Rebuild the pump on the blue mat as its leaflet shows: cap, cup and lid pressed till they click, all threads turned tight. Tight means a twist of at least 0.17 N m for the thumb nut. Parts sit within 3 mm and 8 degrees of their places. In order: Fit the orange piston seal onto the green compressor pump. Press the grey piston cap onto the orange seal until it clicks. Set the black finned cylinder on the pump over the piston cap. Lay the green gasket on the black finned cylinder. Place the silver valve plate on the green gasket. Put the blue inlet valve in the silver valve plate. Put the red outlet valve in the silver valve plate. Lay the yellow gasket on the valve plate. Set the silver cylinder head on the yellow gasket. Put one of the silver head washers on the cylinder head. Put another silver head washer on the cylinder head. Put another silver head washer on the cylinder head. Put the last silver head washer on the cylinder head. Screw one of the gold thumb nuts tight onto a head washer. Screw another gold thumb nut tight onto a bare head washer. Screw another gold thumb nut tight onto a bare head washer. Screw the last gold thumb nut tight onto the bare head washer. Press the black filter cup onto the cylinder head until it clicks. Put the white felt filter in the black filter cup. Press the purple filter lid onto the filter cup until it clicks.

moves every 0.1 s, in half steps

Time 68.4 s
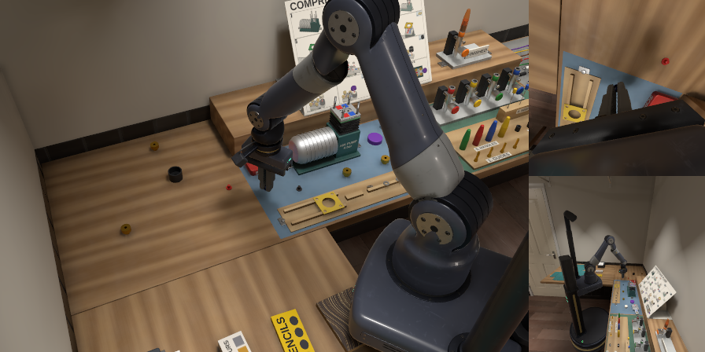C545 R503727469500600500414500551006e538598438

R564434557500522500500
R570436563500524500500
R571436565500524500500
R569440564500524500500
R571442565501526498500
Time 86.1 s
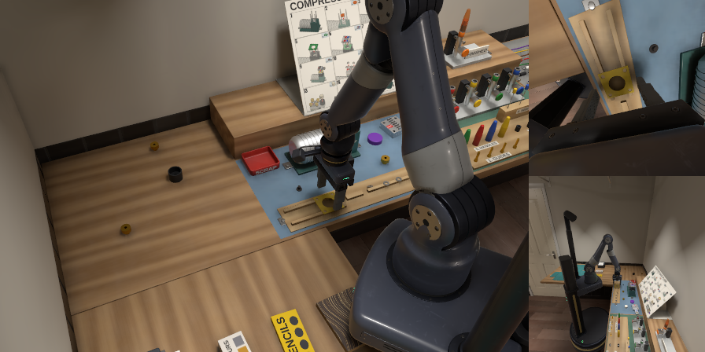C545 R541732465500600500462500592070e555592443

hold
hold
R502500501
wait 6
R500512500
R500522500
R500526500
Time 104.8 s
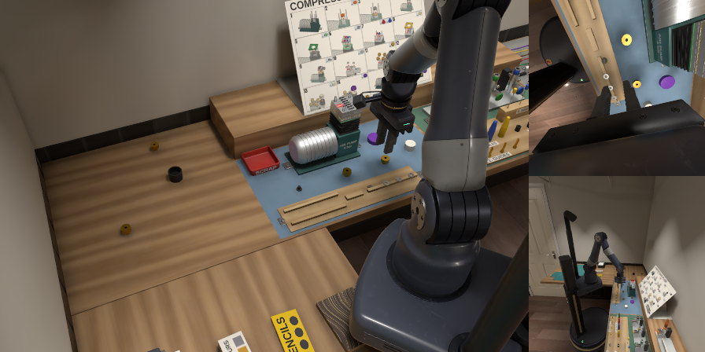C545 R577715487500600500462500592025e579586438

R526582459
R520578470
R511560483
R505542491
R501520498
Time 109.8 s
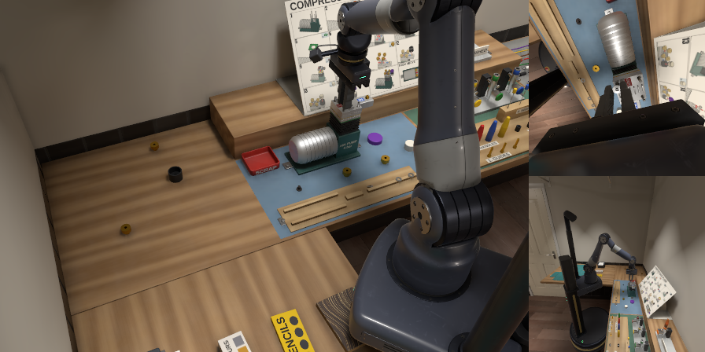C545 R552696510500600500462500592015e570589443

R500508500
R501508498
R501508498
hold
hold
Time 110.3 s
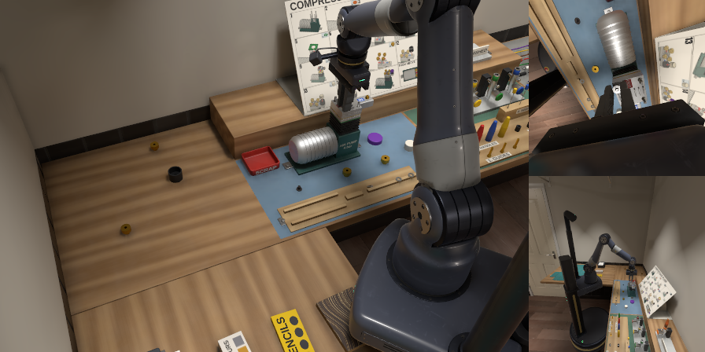C545 R552698510500600500462500592015e570589444

hold
R500504500
R500508500
R501510498
R501510498
hold
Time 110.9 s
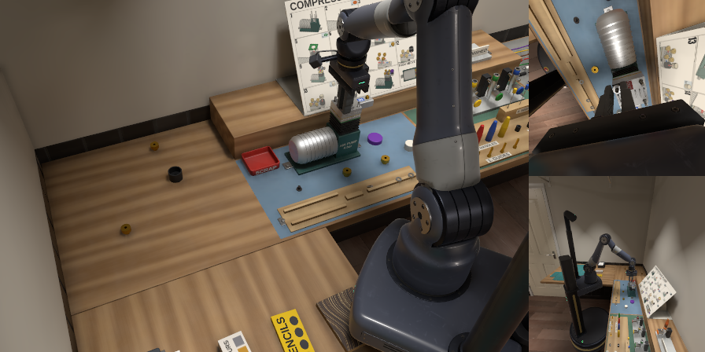C545 R552700510500600500462500592015e569590445

R500502500500500500510
hold
hold
hold
R501498498
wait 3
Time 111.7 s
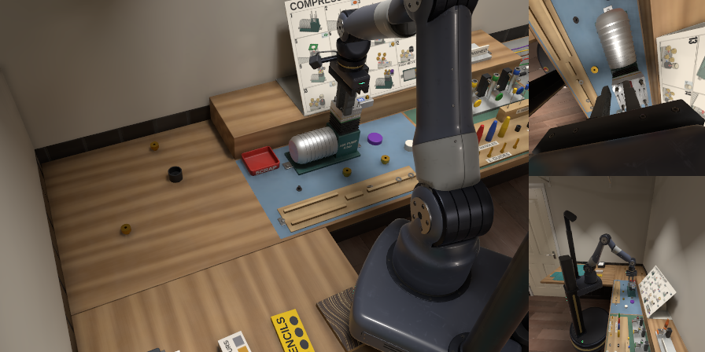C545 R552701510500600500462500592025e569590445

R500482497
R503464497
R513456490
R529462480
R551498466
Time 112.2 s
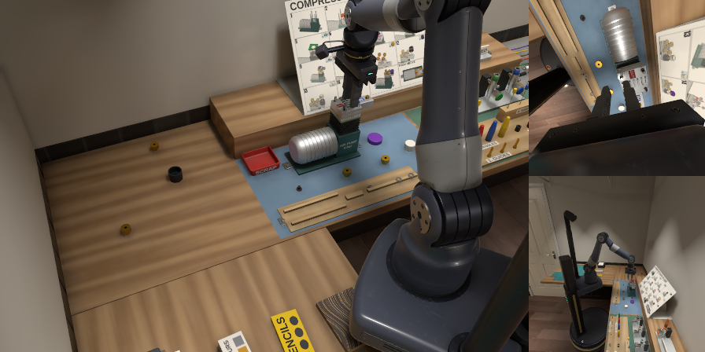C545 R557692508500600500462500592025e572587439

R567538456
R569560453
R568564455
R568566455
R565568455
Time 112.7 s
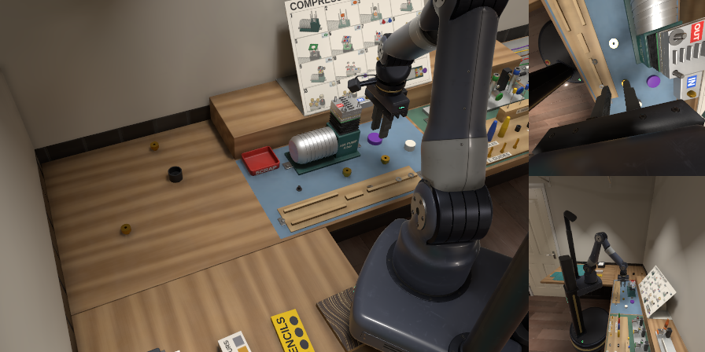C545 R575709495500600500462500592025e578586439

R565570455
R561570460
R552572465
R537568474
R523556485
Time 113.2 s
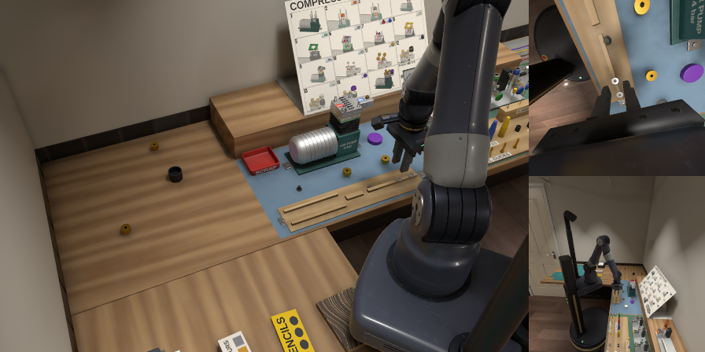C545 R588728486500600500462500592025e585591449

R511542493
R501522498
hold
hold
hold
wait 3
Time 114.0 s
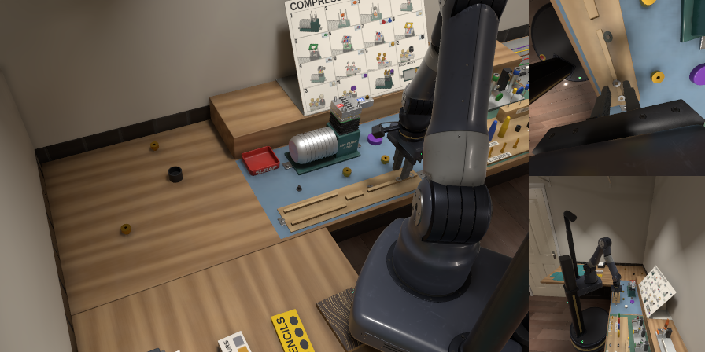C545 R589732485500600500462500592025e586595453

R500512497
R500524497
R498526499
R498522499
R498512499
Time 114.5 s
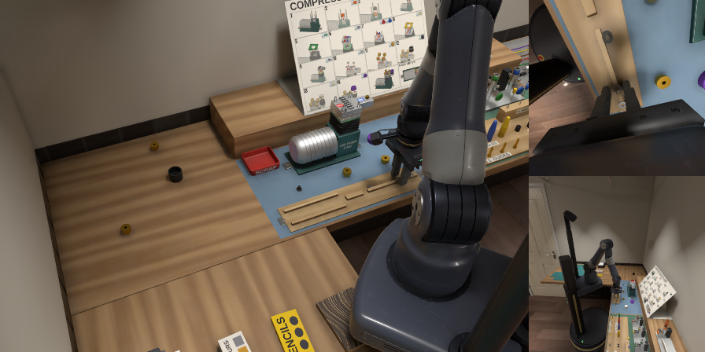C545 R589738485500600500462500592025e586598458

R500504500
hold
R501500498500500500475
hold
hold
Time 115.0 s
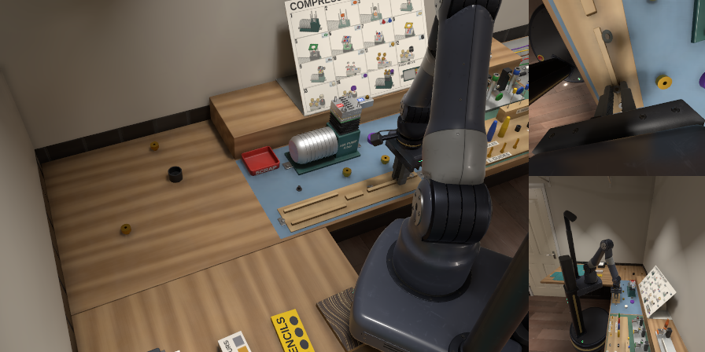C545 R589738485500600500462500592015e586599458

hold
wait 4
R498482499
R497462500
R492440506
R486428517
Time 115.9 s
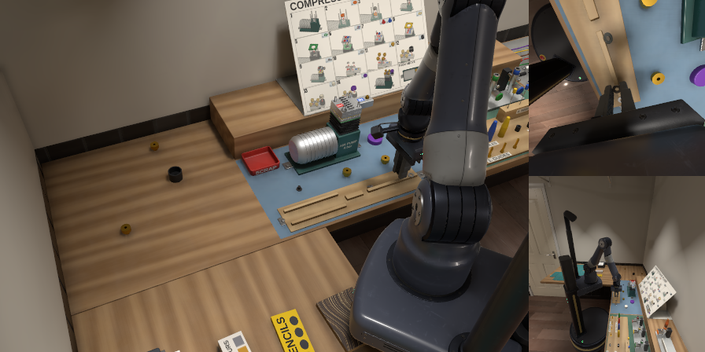C545 R588731486500600500462500592015e585594452

R475420531
R466420542
R461420548
R460420550
R458420551
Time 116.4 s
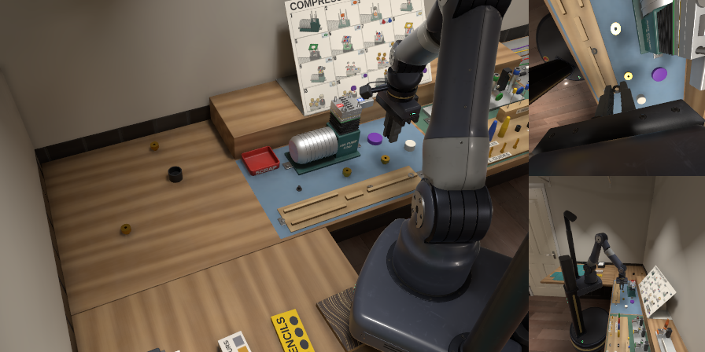C545 R579709497500600500462500592015e580587440

R457422553
R456426554
R453430557
R448446564
R446464569
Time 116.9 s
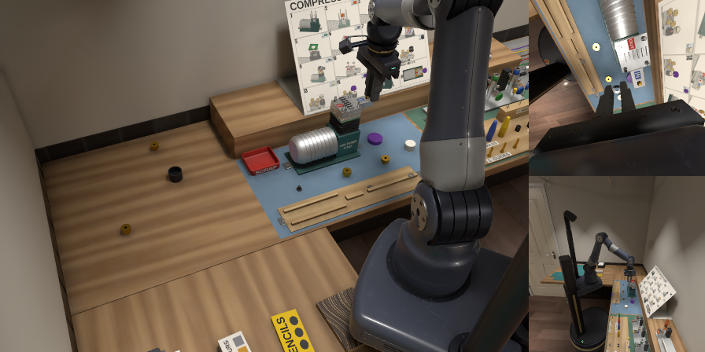C545 R567690513500600500462500592015e576587441

R450498565
R457526553
R475538531
R493536512
R500520500
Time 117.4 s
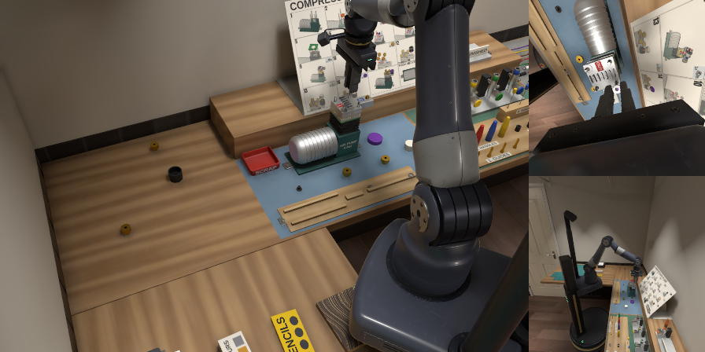C545 R558695525500600500462500592015e571594452

hold
hold
R501500498
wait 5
R501500498
R503502497
R503506497
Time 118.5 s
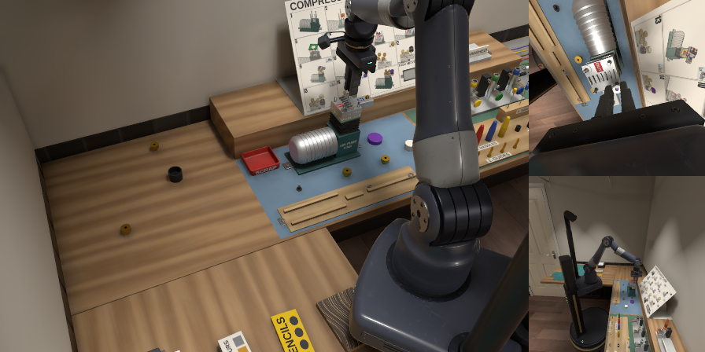C545 R558696524500600500462500592015e571594452

R501508498
R500508500
R500508500
hold
hold
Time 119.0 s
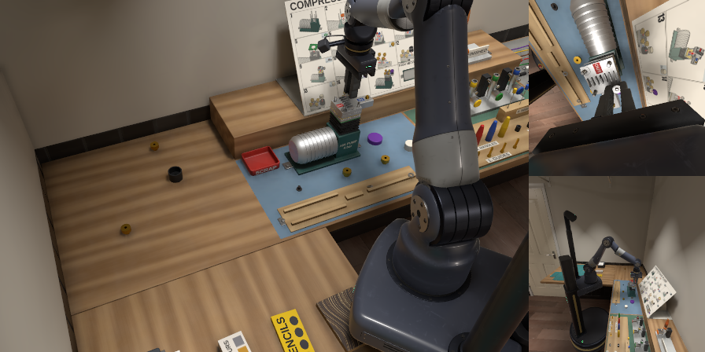C545 R558699524500600500462500592015e571595453

hold
R501502498
R501506498
R501510498
R501508498
R501504498
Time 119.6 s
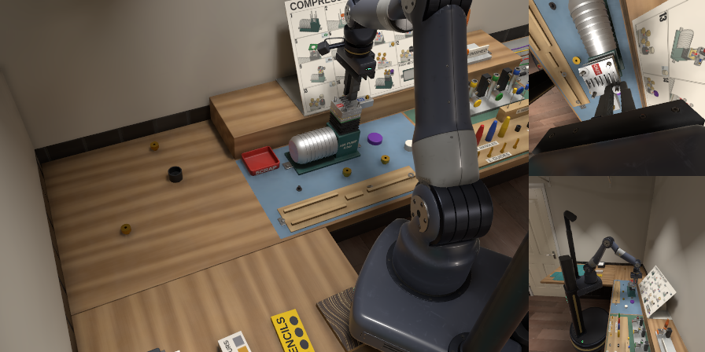C545 R558700524500600500462500592015e571596454

R501502498500500500510
R501500498
hold
hold
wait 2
R498480499
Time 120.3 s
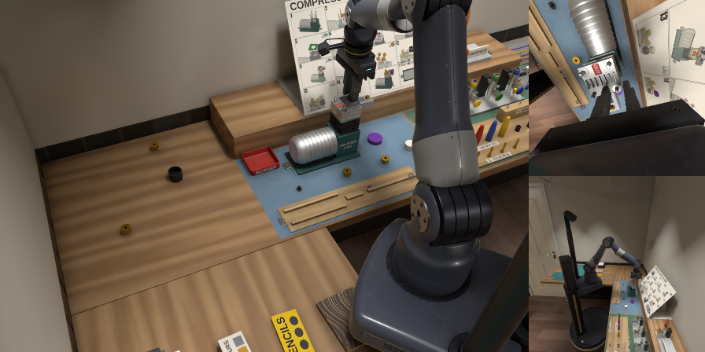C545 R558701524500600500462500592025e571596454

R503462497
R510446490
R522442479
R544462459
R565496439
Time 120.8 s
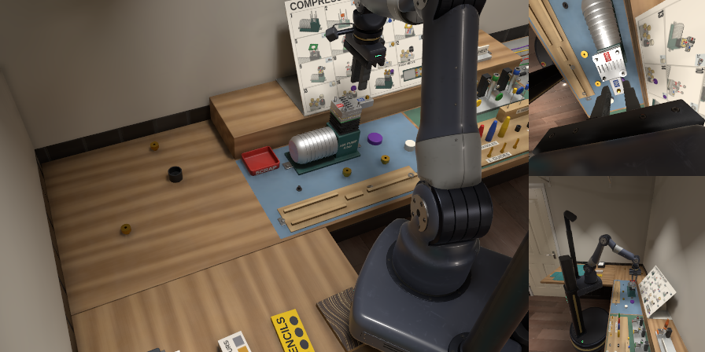C545 R564689520500600500462500592025e574590446

R570526436
R566548441
R563562445
R560568448
R557572449
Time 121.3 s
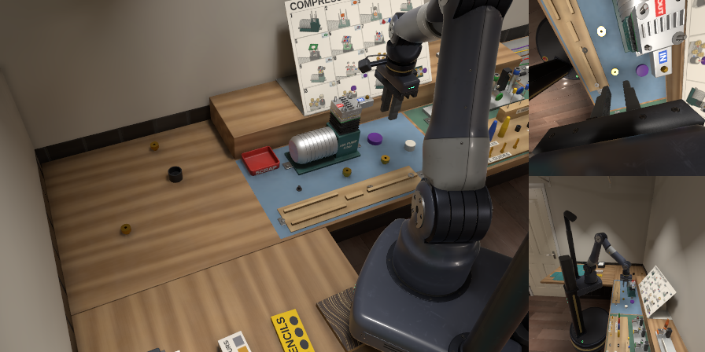C545 R580700505500600500462500592025e581587440

R556574450
R556576450
R554576453
R543574460
R532570470
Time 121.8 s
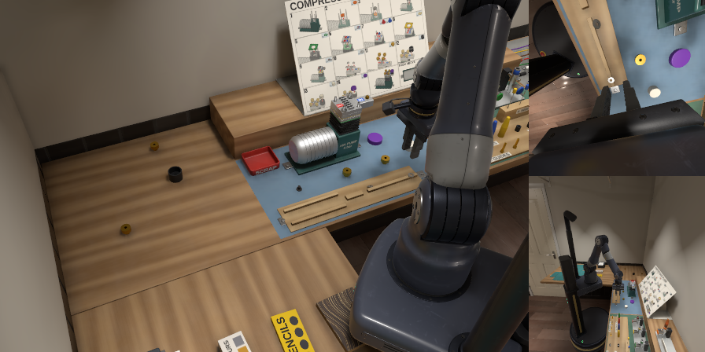C545 R595723491499600500462500592025e589591448

R520558482
R509542492
R503522497
R498506499
hold
